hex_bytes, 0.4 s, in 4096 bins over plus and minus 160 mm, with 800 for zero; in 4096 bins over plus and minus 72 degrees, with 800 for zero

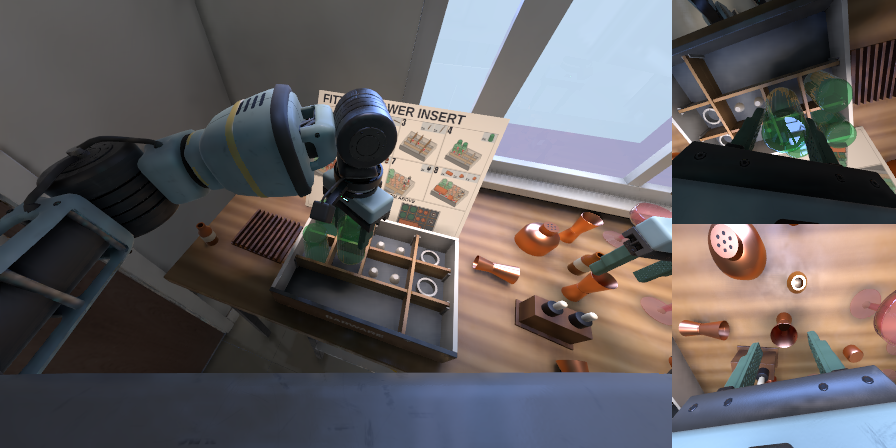R 526 377 185, 0 100 0, 98 0 -19, 64. L 30 350 255, -1 100 -1, -66 0 76, 55. Base. Head 0 52. Camera 493, 0 79 62, 100 0 0

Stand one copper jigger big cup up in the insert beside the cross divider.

80C7FF9728008008006AF81381D9D67DE82A800977800800800800800
